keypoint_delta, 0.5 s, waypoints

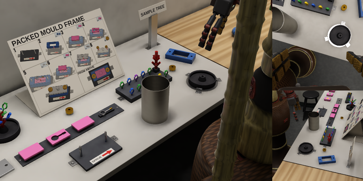R 265 676 1227, -21 98 4, 49 7 87, 132. Camera 1739, 0 59 81, 100 1 0

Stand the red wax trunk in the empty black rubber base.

R475484554531492463372476503
